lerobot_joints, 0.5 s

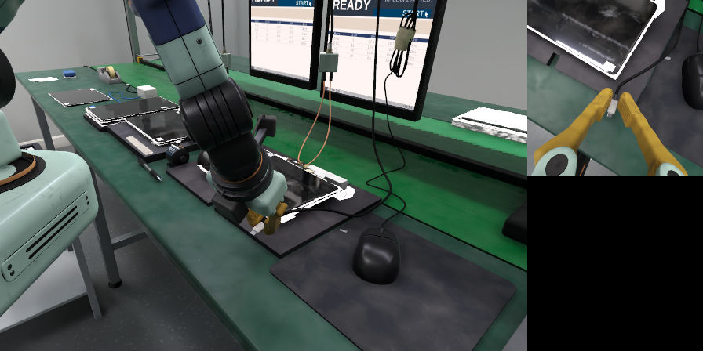R joints 92 39 119 69 34 -123, 168 -296 814, 52 -14 -84, -47 -87 -15, 11. Torso joints 667. Camera -237 -334 1090, 89 8 -45, 10 -100 1
{"j1.pos": 91.9, "j2.pos": 38.8, "j3.pos": 118.9, "j4.pos": 68.7, "j5.pos": 34.3, "j6.pos": -123.4, "grip.pos": 11, "t1.pos": 666.6}

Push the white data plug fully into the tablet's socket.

{"j1.pos": 79.8, "j2.pos": 35.6, "j3.pos": 115.2, "j4.pos": 54.4, "j5.pos": 20.1, "j6.pos": -79.7, "grip.pos": 6, "t1.pos": 666.6}
